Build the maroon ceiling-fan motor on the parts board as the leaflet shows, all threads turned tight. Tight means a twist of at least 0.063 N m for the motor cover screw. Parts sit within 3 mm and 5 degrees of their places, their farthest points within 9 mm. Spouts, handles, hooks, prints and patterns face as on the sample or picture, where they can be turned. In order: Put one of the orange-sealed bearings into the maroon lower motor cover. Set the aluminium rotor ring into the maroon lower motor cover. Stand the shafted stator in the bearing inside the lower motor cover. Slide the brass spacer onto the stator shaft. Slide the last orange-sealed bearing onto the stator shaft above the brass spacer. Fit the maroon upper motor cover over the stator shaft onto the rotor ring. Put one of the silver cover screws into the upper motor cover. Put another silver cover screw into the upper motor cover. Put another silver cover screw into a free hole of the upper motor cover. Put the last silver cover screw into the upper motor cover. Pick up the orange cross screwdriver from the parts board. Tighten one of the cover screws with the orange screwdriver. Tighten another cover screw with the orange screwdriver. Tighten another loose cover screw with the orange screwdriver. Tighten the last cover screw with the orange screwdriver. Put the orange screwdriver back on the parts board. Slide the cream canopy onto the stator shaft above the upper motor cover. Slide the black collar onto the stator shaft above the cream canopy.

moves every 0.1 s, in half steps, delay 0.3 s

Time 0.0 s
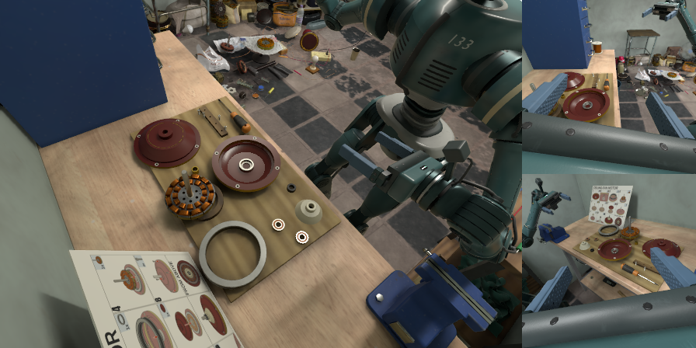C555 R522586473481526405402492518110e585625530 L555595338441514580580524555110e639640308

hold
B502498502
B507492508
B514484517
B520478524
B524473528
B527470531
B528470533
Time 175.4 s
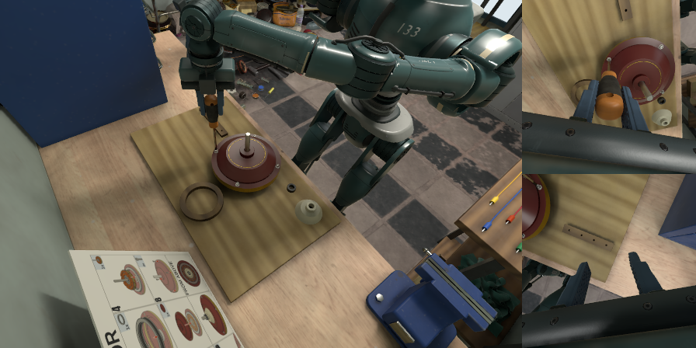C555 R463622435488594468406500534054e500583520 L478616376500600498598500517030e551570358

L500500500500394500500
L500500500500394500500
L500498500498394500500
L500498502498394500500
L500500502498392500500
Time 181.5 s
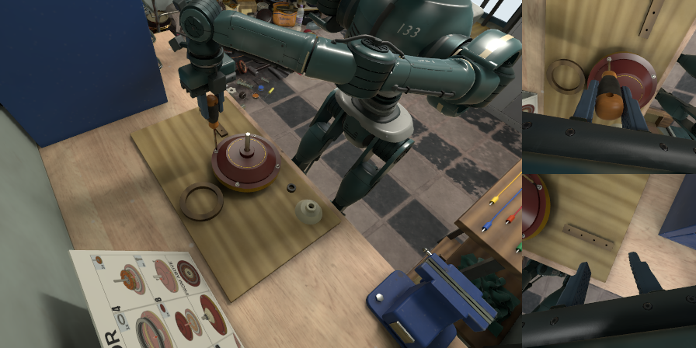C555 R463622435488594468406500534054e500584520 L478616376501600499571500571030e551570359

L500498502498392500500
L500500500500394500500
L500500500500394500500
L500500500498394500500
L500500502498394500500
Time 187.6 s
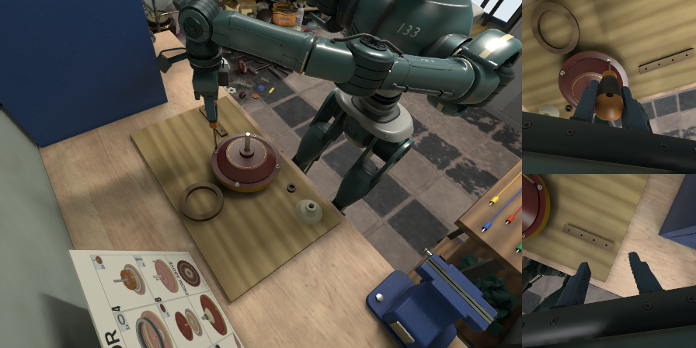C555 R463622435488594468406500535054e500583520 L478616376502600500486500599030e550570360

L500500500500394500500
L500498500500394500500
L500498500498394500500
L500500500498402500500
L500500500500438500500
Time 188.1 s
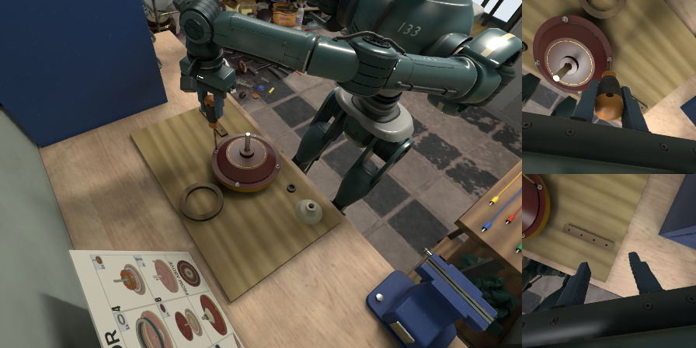C555 R463623435488594468406500534054e500583520 L478617376501600501408500540030e551569358

hold
hold
L500500500500500500500
hold
hold
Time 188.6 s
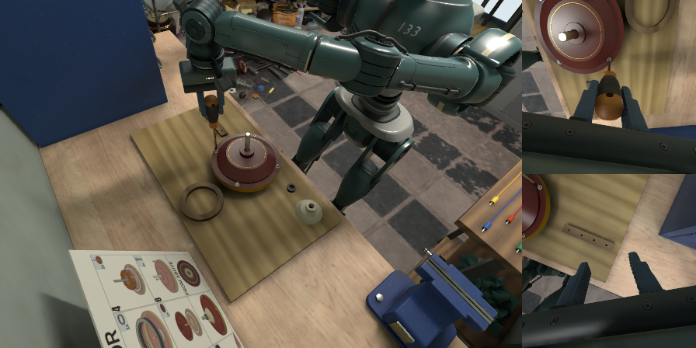C555 R463622435488594468406500534054e500583520 L478616376500600501403500474030e551568357

L500506500
L500512500500508500500
L500508500500546500500
L500502500502586500500
L500502500502604500500
L500502502500606500500
L500502502500606500500
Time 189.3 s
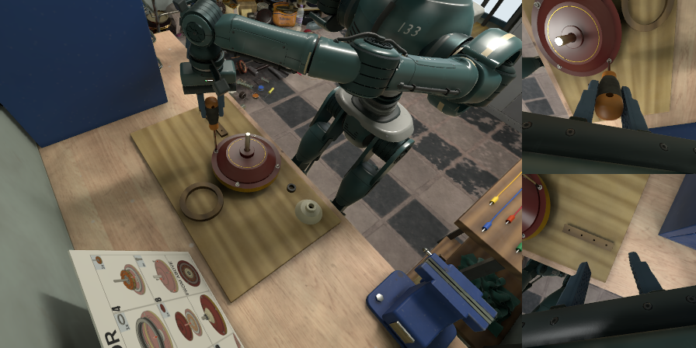C555 R463622435488594468406500534054e500583520 L478618376500600501401500489030e551569357

L500502500502608500500
L500502498502608498500
L500502500502606498500
L500502500502606500500
L502502500500608500500
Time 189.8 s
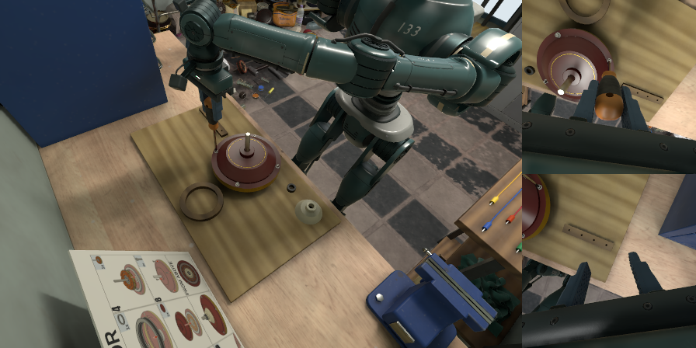C555 R463622435488594468406500534054e500583520 L478618376501600500438500578030e551570358

L500502500500608500500
L500502498502606498500
L500502498502606498500
L500502500500608500500
L500502500500608500500
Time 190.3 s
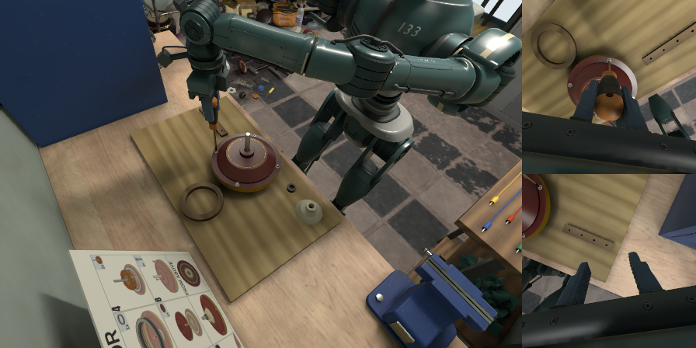C555 R463622435488594468406500534054e500583520 L478618376501600499535501594030e550570359

L500502498500608500500
L500502498502608500500
L498502498502606500500
L498502500500608500500
L498502500500608500500
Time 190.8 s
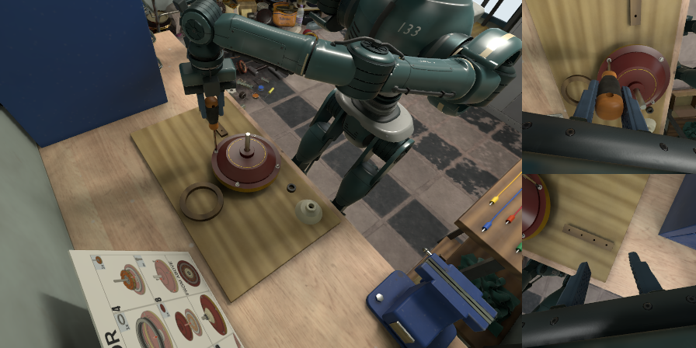C555 R463622435488594468406500534054e500583520 L478618376500600498598500518030e551571358

L500502500500606500500
L500502500500606500500
L500502500500608500500
L498502500502600500500
L498500500500560500500
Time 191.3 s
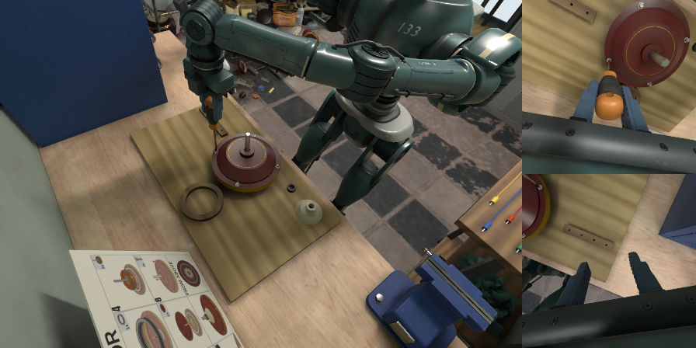C555 R463622435488594468406500534054e500583520 L478618376499600499567500426030e551571357

L500498500
L500496500500500500500
L500494498500496500500
L500494500500496500500
L500496500500488500500
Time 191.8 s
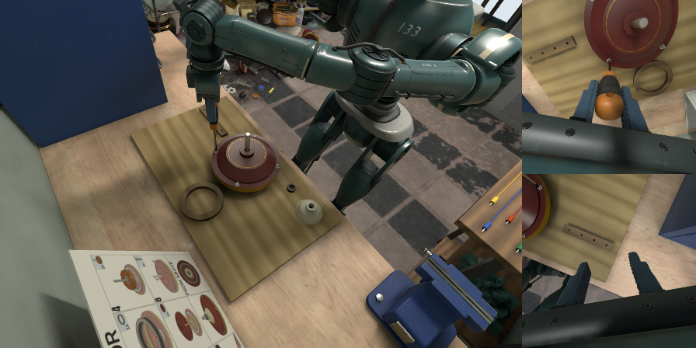C555 R463623435488594468406500534054e500583520 L478618376499600499505499400030e551572356

L500496500500452500500
L500498500500414500500
L500500500498398500500
L500500500498396500500
L500500500500394502500
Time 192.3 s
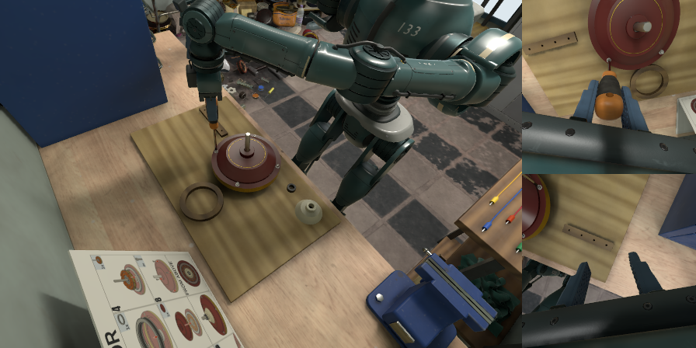C555 R463622435488594468406500534054e500583520 L478617376499600499523500403030e551571356

L500500500500394502500
L500498500500394500500
L500498502498394500500
L500500500498394500500
L500500498500394500500
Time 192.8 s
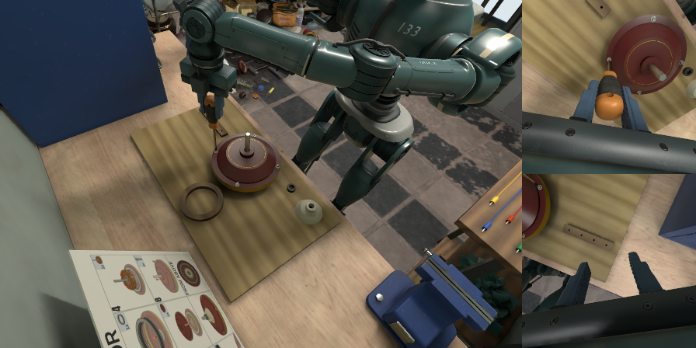C555 R463622435488594468406500534054e500583520 L478617376499600498594500467030e551571357

L500500500500394500500
L500500500498394500500
L502500500498394500500
L502498502500394500500
L500498500500394500500
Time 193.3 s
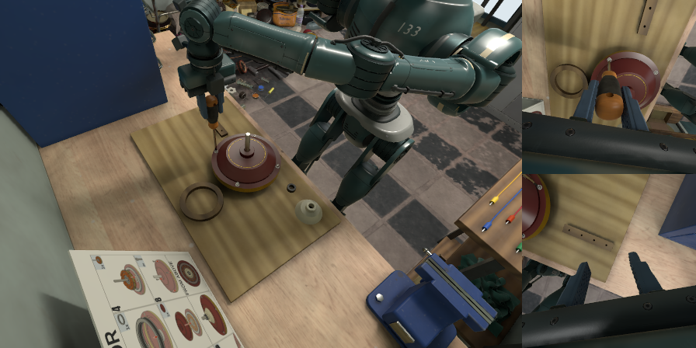C555 R463622435488594468406500534054e500583520 L478617376501600499577500563030e550570359

L500500500498394500500
L500500502498394500500
L500500502498394500500
L500500500500394500500
L500500500500394500500
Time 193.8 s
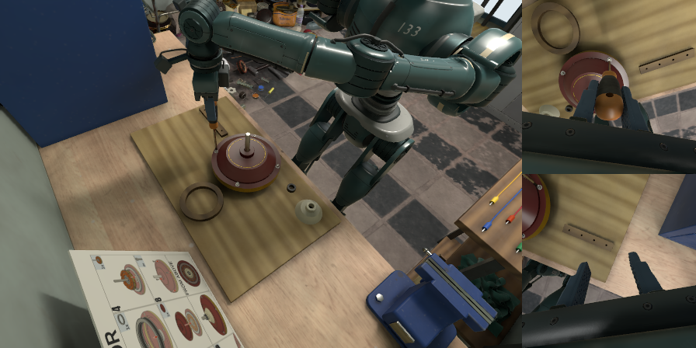C555 R463622435488594468406500534054e500583520 L478617376502600500487500599030e550570359

L500500500498392500500
L500500500498392500500
L500500500500394500500
L500500498500402500500
L500498500500438500500
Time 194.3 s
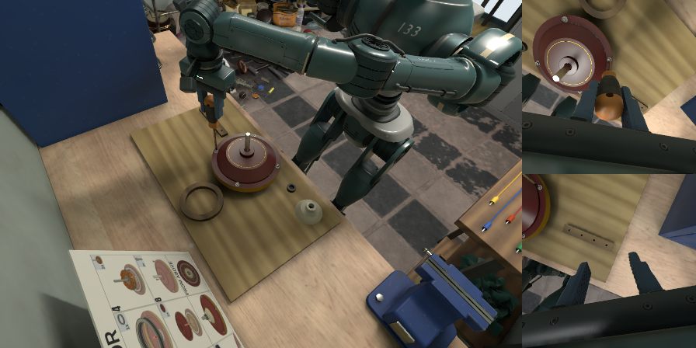C555 R463622435488594468406500534054e500583520 L478617376501600501408500540030e551570358

L500498500
L500500500
hold
hold
L500506500
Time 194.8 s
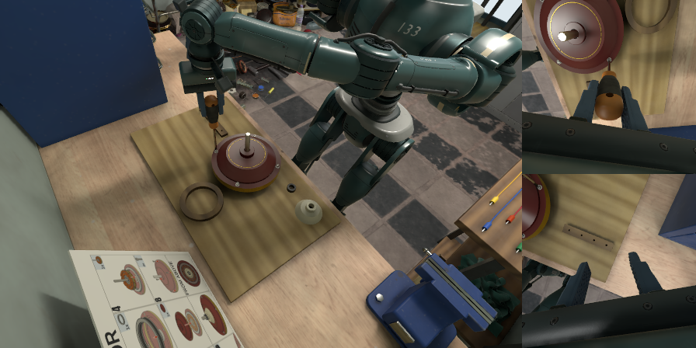C555 R463622435488594468406500534054e500583520 L478617376500600502404500474030e551569357

L500512500500506500500
L500508500500544500500
L500504500500586500500
L500504500500604500500
L500504500502608500500
L500504500502608500500
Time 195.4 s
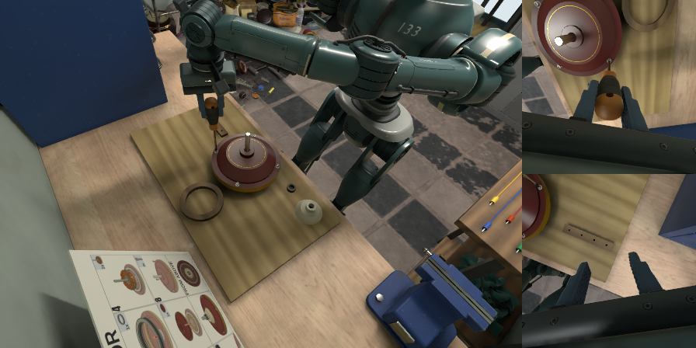C555 R463622435488594468406500534054e500583520 L478618376500600502401500488030e551570357

L500504500500608500500
L500504500500608500500
L500504500500608498500
L500504500500608498500
L500504498502608500500
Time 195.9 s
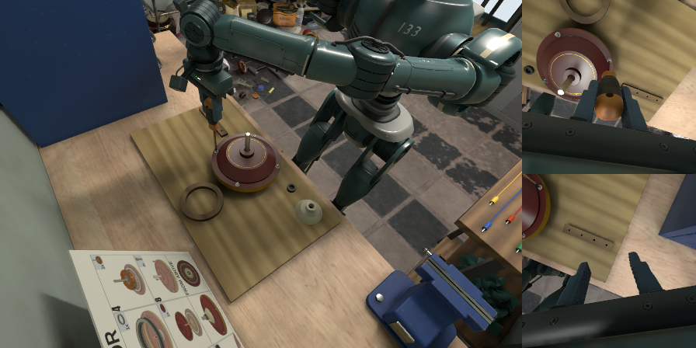C555 R463622435488594468406500534054e500583520 L478618376501600501437500578030e551570358

L500504498502608500500
L500504498500608500500
L500504500500608500500
L500504498500608498500
L498504498500608498500
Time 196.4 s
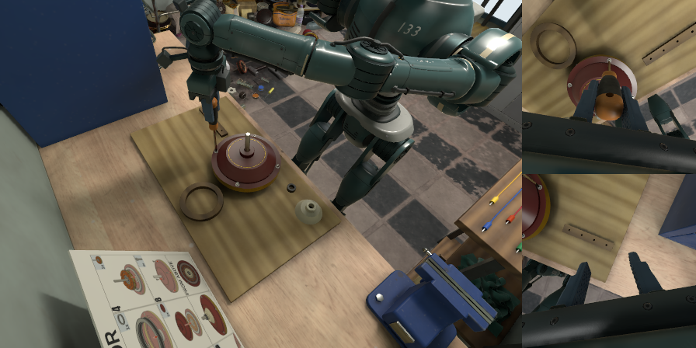C555 R463622435488594468406500534054e500583520 L478618376501600499534500594030e550571359

L500504498500608500500
L500504500500608500500
L498504498500608500500
L498504500500608500500
L498504498500608500500
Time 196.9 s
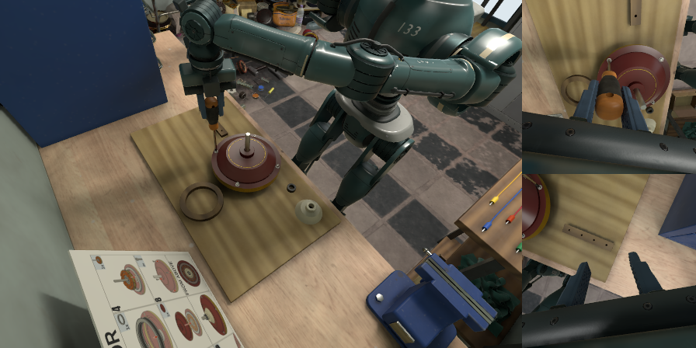C555 R463622435488594468406500534054e500583520 L478618376500600498598500519030e551571358

L498504500500608500500
L498504500500608500500
L498504500500608500500
L500502498502600500500
L500502498502562500500
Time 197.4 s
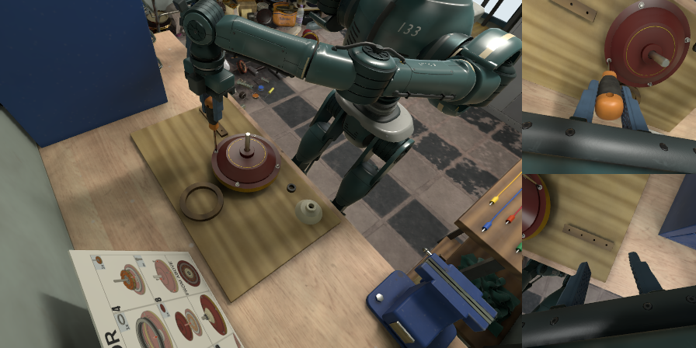C555 R463622435488594468406500534054e500583520 L478618376499600499567500426030e551572356

L498500500500520500500
L498498500498500500500
L500496500500496500500
L500494500500496502500
L500494500500490502500
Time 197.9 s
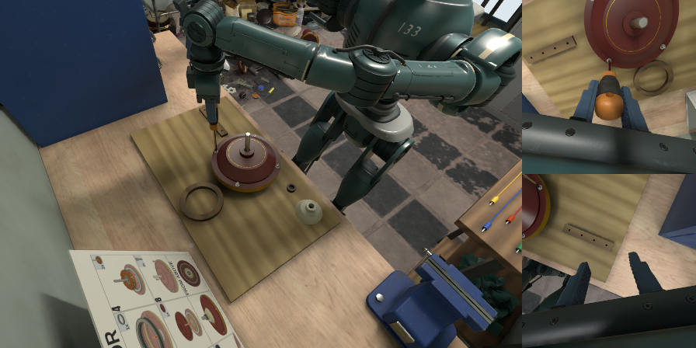C555 R463622435488594468406500534054e500583520 L478618376499600500505500400030e551572356

L500496500500456500500
L500498500500422498500
L500500500500408500500
L500500500498404500500
L500500498498404500500
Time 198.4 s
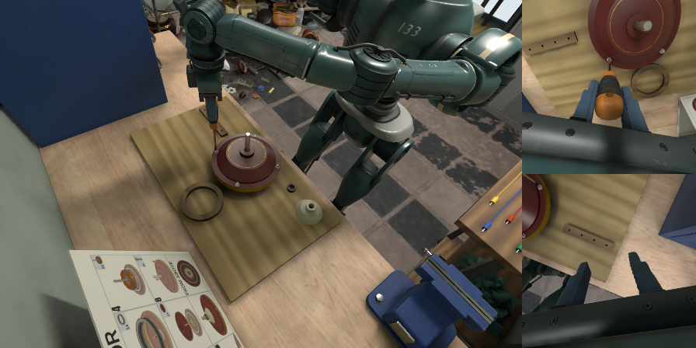C555 R463622435488594468406500534054e500583520 L478617376498600500522500402030e551571356

L500500500500404500500
L500500500500404500500
L500498500498404500500
L500498500498404500500
L502500500500404502500
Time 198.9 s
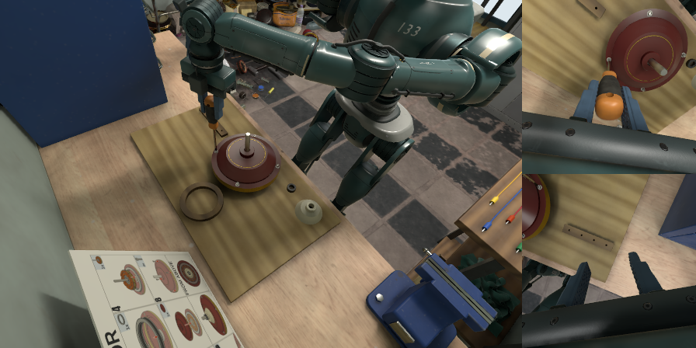C555 R463622435488594468406500534054e500583520 L478617376500600498590500457030e551571357

L502500500500404502500
L500500500500404500500
L500500500498404500500
L500500500498404500500
L500498500500404500500
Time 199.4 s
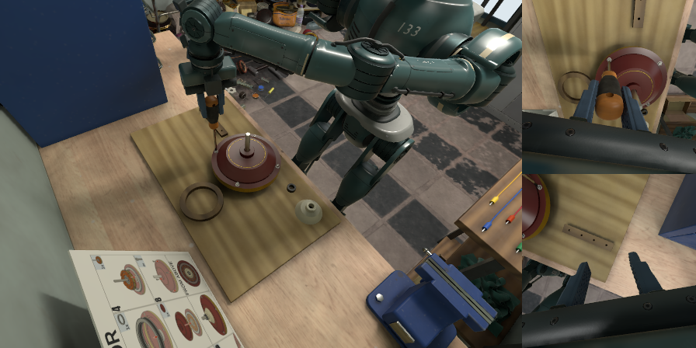C555 R463622435488594468406500534054e500583520 L478617376500600498589500546030e551571358

L500498500500404500500
L500500502498404500500
L500500502498410500500
L500500500500444500500
hold
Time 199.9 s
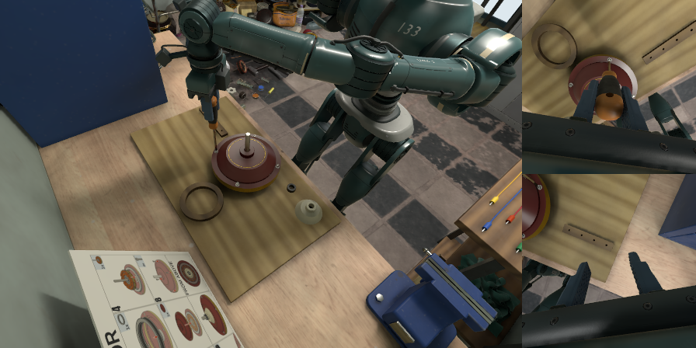C555 R463622435488594468406500534054e500583520 L478617376502600500517500599030e550571359

L500500500500498500500
hold
L500500500500500500500
L500504500
L500508502500506500500
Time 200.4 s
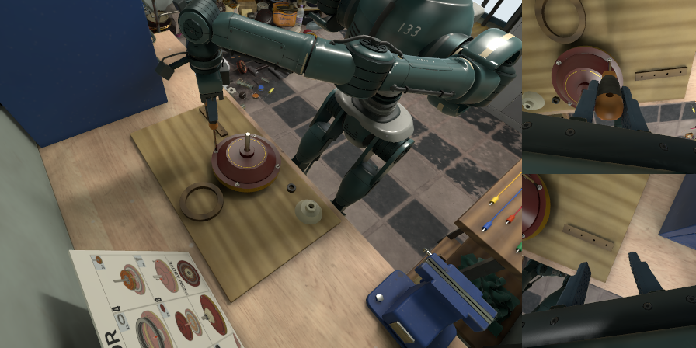C555 R463622435488594468406500534054e500583520 L478617376502600500474500597030e550571360

L500504502500540500500
L500502500500578500500
L500500500502594500500
L500500500502596500500
L500500500502596500500
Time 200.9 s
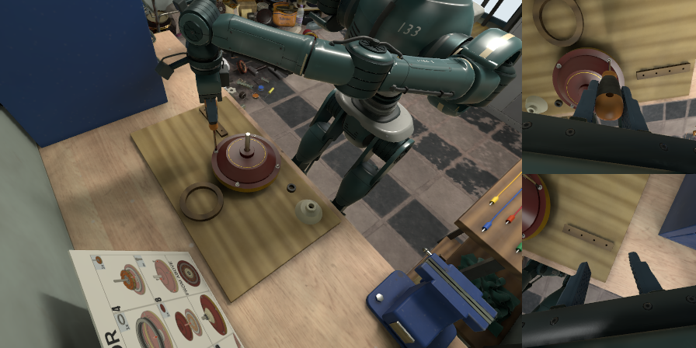C555 R463622435488594468406500534054e500583520 L478618376502600500487501599030e550571360

L500500500502596500500
L500500500502596500500
L500500500502598500500
L500500500502598500500
L498500500500596500500
